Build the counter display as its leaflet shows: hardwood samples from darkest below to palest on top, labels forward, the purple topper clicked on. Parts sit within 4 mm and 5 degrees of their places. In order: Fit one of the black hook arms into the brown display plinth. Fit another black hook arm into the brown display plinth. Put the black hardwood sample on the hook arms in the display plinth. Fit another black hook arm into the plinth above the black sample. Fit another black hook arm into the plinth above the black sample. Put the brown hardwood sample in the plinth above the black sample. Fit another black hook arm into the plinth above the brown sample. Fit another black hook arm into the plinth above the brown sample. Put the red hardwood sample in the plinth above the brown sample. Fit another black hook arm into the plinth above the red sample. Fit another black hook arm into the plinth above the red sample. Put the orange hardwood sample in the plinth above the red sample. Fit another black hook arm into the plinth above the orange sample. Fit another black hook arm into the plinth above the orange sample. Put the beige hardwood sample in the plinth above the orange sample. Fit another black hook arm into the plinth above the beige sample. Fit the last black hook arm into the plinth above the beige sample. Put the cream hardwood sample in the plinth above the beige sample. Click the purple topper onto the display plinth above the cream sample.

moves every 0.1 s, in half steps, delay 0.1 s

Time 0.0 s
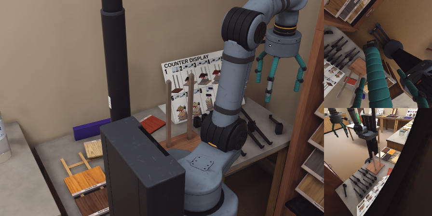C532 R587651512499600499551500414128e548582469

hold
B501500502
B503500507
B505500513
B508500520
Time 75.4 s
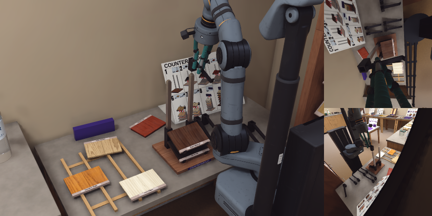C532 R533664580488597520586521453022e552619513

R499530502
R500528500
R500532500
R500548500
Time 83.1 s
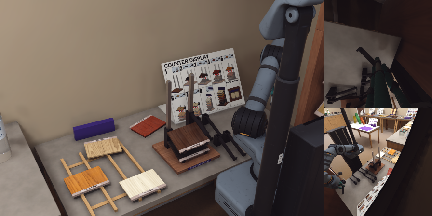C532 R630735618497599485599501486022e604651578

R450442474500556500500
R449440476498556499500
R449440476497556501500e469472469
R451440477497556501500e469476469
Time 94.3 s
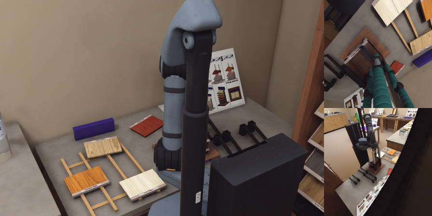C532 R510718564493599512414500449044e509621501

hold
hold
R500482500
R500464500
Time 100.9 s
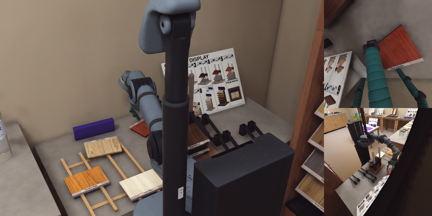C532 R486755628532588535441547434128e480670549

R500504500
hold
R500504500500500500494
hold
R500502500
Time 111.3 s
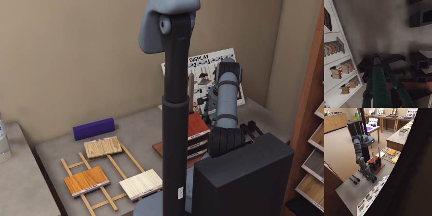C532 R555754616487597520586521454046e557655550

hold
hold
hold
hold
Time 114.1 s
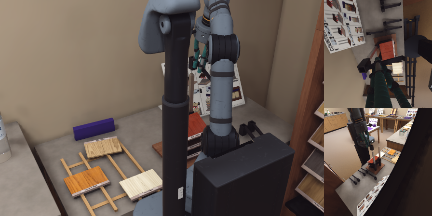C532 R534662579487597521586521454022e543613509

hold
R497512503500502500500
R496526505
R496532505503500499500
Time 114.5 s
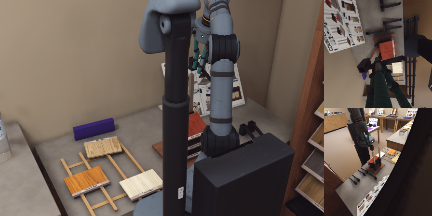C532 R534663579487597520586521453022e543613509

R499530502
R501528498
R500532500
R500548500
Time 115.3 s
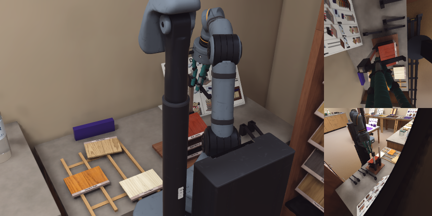C532 R533684580488597521586521454022e544612505

R500600500
R500578500
R500558500
R500538500
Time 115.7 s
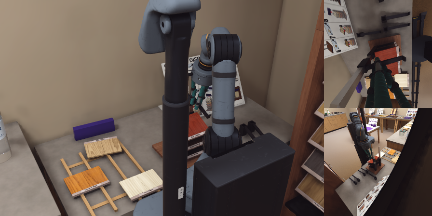C532 R533706580487597521586521454022e544613509

R500526500
R498516499
R498508499
R500504500
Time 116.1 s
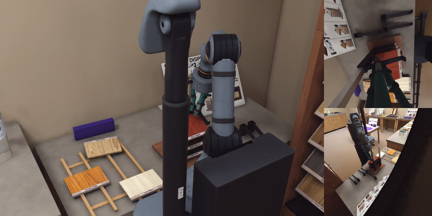C532 R533712580487597521586521454022e544614511

R500502500
hold
hold
R500498500500500500522
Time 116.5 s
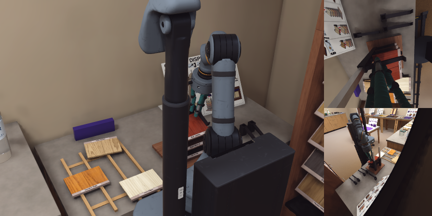C532 R533713580487597521586521454022e544614511

hold
R501496498
R501494498
R501484496
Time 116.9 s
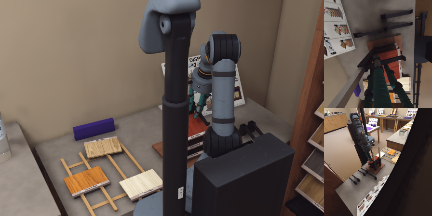C532 R533712579487597521586521454043e544614511

R505474493e508498484
R505470493e508496484
R505474493e505496487
R501486496
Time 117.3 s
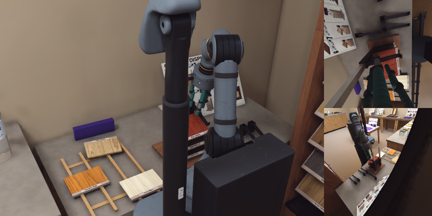C532 R534706578487597521586521454044e545613508

hold
R500500500
hold
R502498501500500500506
R519486501
R540478501
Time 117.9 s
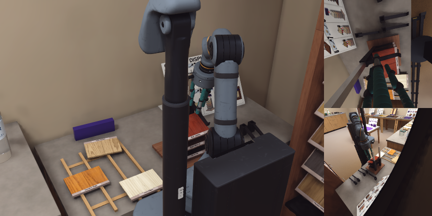C532 R534705578487597521586521454046e545613507

R566498500497502501500
R584528500
R590562500
R588584500
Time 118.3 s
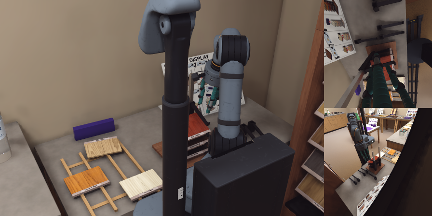C532 R545704578487597520586521453050e551614508

R586596499500502500500
R582600499
R575598501
R565590499
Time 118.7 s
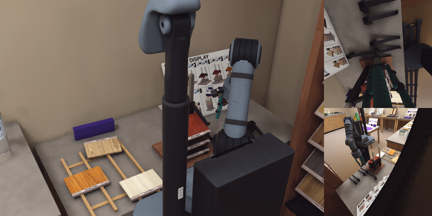C532 R566725578486597519585521452050e563620517

R548572499501502498500
R530552499
R515526501
hold
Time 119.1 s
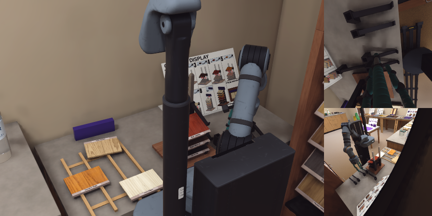C532 R576742578486597519585521452050e572629524

hold
hold
R496522505
R494544510
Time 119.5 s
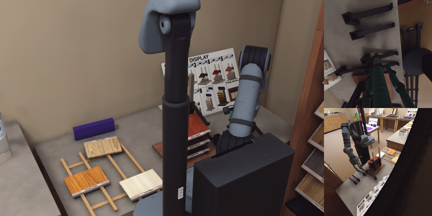C532 R577742578487597520585521452050e572629524

R493552512
R494544510503500499500
R496526505
R499510502502500501464
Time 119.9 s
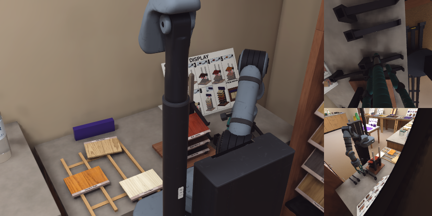C532 R575751581487597519585521452050e572635530

R499504502
R499504502
hold
hold
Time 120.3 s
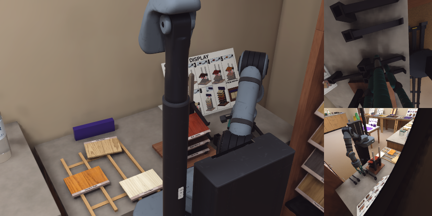C532 R575754581487597520585522452034e573636531

hold
hold
R500476500
R501450498
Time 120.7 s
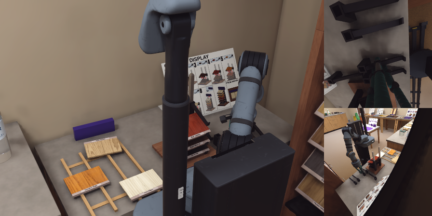C532 R575754581487597520585522452022e573636531

R498430495
R494420489
R484422475
R474428462
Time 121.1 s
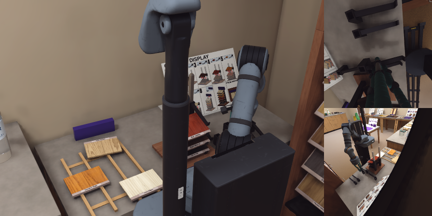C532 R575743580487597521585522452022e570628524

R458422460498498499500e469454436
R443410465e459456433
R435404473
R430402481
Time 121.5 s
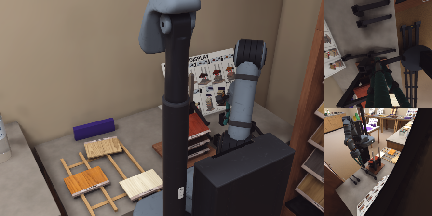C532 R566722572488597521585521453022e563617509

R427402489
R427402495
R426402497497498501500
R426404497
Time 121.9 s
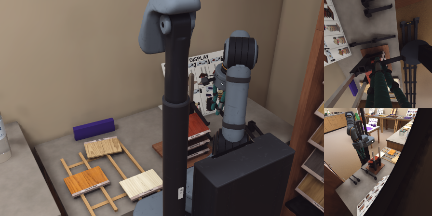C532 R551701569488597521585521452022e553611497

R423402498499498502500
R422402498
R420408497
R416414495
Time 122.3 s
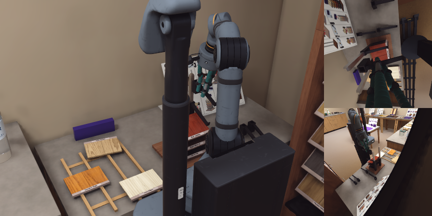C532 R535679568488597520586521453022e546610494

R413426492
R416442491
R428466492
R447488492499498502500
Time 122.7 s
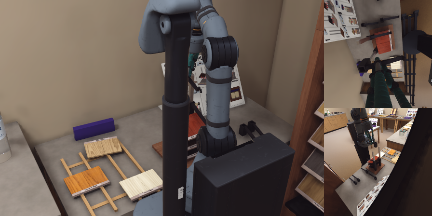C532 R520664566488597520586521453022e538610496

R472498495
hold
hold
hold
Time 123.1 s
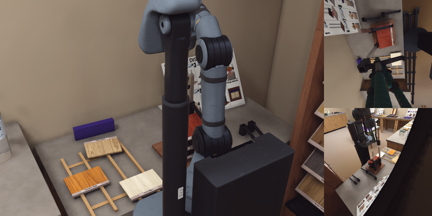C532 R510662565487597520586521454022e535610496

R497514503
R495528507503502499500
R496532505
R497530501
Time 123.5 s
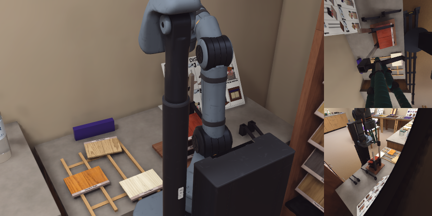C532 R510664565487597520586521454022e535609496

R500530500
R500532500e511500494
R500546500
R500564500
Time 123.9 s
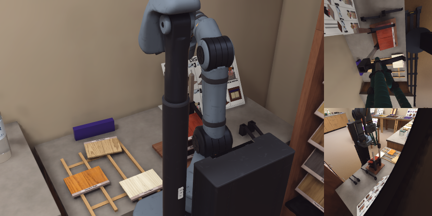C532 R509672566488597521586521453022e536609494

R500586500
R500602500
R500606500
R500600500
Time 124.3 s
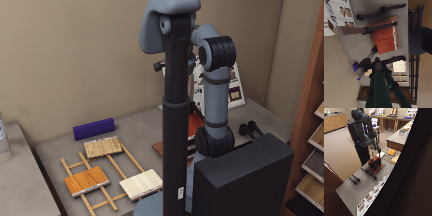C532 R510690566488597521586521453022e536609494

R500578500
R500556500
R500538500
R500526500
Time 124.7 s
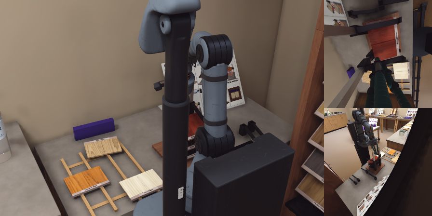C532 R510708565488597521586521453022e535610499

R500516500
R500510500
hold
hold
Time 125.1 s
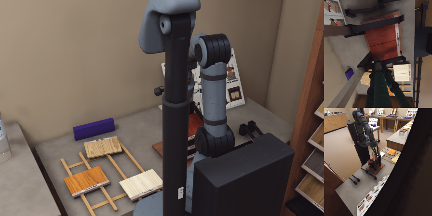C532 R510712565488597521586521453022e534610501

R500500500500500500522
R500498500
R501496498
R501494498
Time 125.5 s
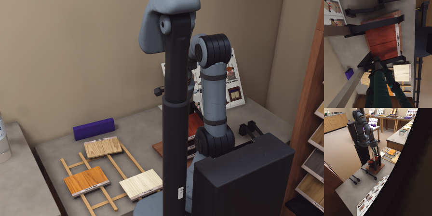C532 R510712565487597521586521453030e535610501

R501484496
R504474495
R505470493
R505474493
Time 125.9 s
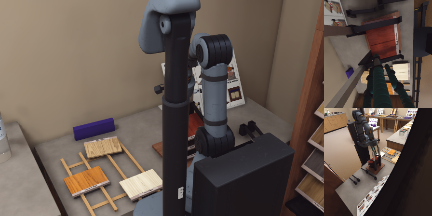C532 R510709565487597521586521454044e535610499

R501486496
hold
hold
R500500500
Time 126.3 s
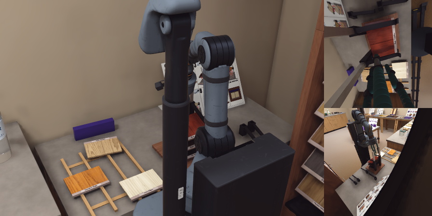C532 R511705564487597521586521453044e536610496

R496498499
R482490491496504500500
R462482483491512501500
R434482470485520501500
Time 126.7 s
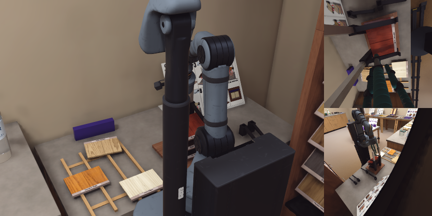C532 R509704563487597520585521452044e535610496

R413488460480526501540e459502516
R398506454477530504540
R393522450476532506540
R393538450477532508540
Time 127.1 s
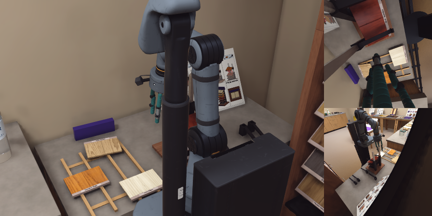C532 R492702555489599509574514435051e527610499

R396548453479530511540
R400554453479530511540
R401558455480530512540
R401560457480528512540
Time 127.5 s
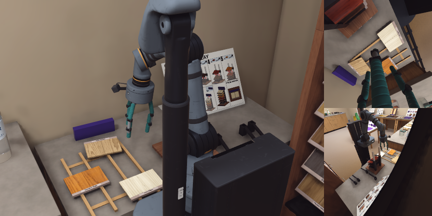C532 R469712543485599495556505417086e513612505

R401558455480528512534
R400558455480530512500
R399558457482530512500
R401558457482530512500
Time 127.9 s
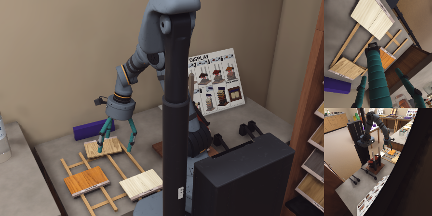C532 R447725533476596485536494407121e497617512

R404556459482528512500
R409552463482526512500
R418546468485524511500
R437536475490520509500e465536508
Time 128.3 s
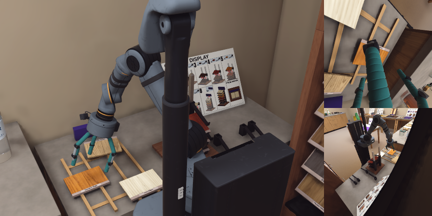C532 R426738523466591477517482403128e481625517

R457524483493514506500
R481510495
hold
R499500502501500503500
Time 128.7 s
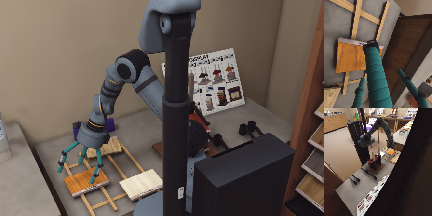C532 R416743519460588475507476403128e475630517

hold
hold
hold
hold
